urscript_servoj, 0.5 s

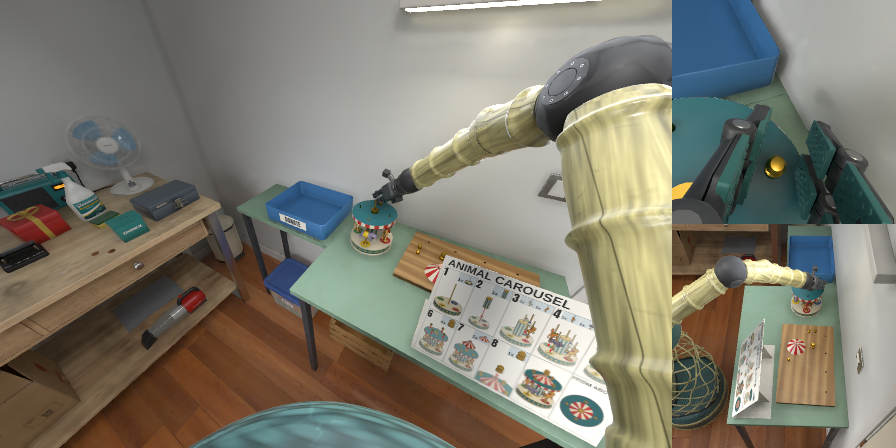R joints 124 -1 20 81 53 -7 98, 988 58 200, 57 43 -70, 61 -80 1, 32. Torso joints 670. Camera 133 23 711, 76 21 -62, 27 -96 0
servoj([2.1722, -0.0118, 0.3494, 1.4162, 0.9251, -0.1202, 1.7100])
rq_move(182)
set_torso([0.670])

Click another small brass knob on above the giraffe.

servoj([2.2662, 0.0947, 0.3910, 1.5862, 0.9306, -0.0141, 1.6824])
rq_move(166)
